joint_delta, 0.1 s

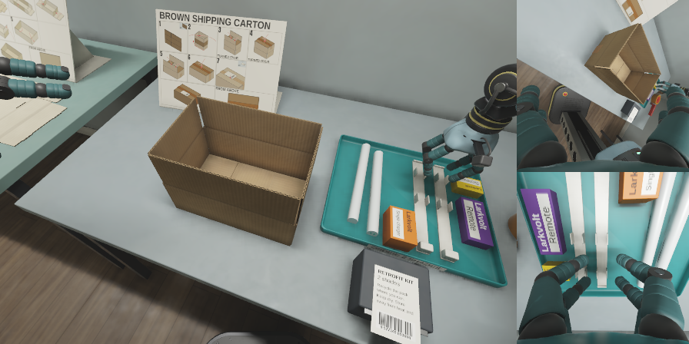R joints 75 71 -74 89 -95 92 126, 483 -427 108, 0 0 -100, 33 94 0, 36, tips 18 -26 131, 19 26 131, -19 26 131, -19 -26 131. L joints 124 96 -87 123 -58 90 -32, 371 300 330, 33 -47 -82, 28 -78 56, 112, tips 19 87 118, 19 -86 119, -19 -88 118, -19 88 118. Torso joints 614. Base. Head 0 52. Camera 128 0 547, 62 0 -79, 0 -100 0

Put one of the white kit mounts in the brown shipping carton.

R464508465509492431511501t500500500i500501500m500501500r500499500 L500499501499500501501500t500501500i500498500m500500500r500500500 B500500500
